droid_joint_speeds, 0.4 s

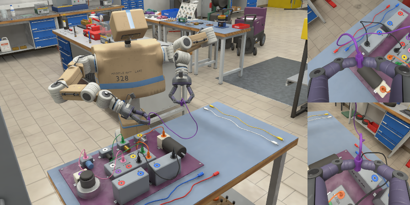R joints 81 30 -74 88 -37 1 158, 556 -16 260, 42 80 -44, 91 -38 18, 7, tips 0 -13 129, 0 10 130. L joints 125 29 -104 102 -62 -5 -125, 538 147 312, 62 -23 -75, -36 -93 -2, 7, tips 0 14 130, 0 -10 130. Torso joints 496. Base. Camera 1643 -269 906, -87 22 -44, 27 96 -4

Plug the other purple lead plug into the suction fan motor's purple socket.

[0.00, -0.01, 0.00, -0.01, 0.00, -0.01, 0.00, 1.00, 0.000, 0.000, 0.000, 0.000, 0.000, 0.000, 0.00, 0.02, 0.00, 0.01, 0.01, 0.00, -0.01, 1.00, 0.000, 0.000, 0.000, 0.000, 0.000, 0.000, 0.000, 0.000, -0.242, -0.320]
